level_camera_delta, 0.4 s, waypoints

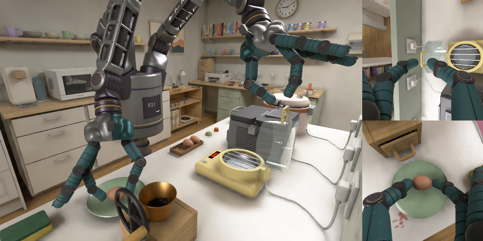R -203 386 485, 15 85 -50, -92 -6 -38, 52, tips 0 -42 232, 37 140 226, 0 38 234, -37 140 226. L 281 107 555, 12 78 -61, -63 54 56, 23, tips 0 27 232, 37 -164 207, 0 -25 235, -37 -164 207. Camera 436, 0 33 95, 100 1 0

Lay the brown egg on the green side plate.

R495507507500500500485t500505499i500503499m500493498r500503499 L500500500500500500501t500500500i500500500m500499500r500500500
